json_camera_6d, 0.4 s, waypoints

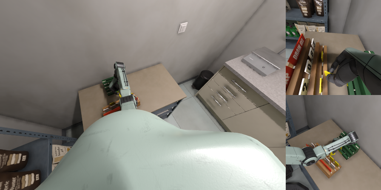R -233 -16 911, 32 75 58, -95 23 22, 0, tips 24 36 149, 27 56 144, 7 43 87, -12 40 81. Camera 889, 0 -49 -87
{"arm": {"position": [-0.233, -0.016, 0.911], "rotation": [-0.037, 0.623, -0.782, -0.948, 0.226, 0.225], "gripper": 0.000, "thumb": [0.024, 0.036, 0.149], "index": [0.027, 0.056, 0.144], "middle": [0.007, 0.043, 0.087], "ring": [-0.012, 0.040, 0.081]}}

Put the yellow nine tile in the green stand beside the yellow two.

{"arm": {"position": [-0.234, -0.027, 0.916], "rotation": [0.236, 0.606, -0.760, -0.874, 0.474, 0.106], "gripper": 0.000, "thumb": [0.025, 0.039, 0.148], "index": [0.027, 0.055, 0.144], "middle": [0.007, 0.043, 0.087], "ring": [-0.012, 0.040, 0.081]}}
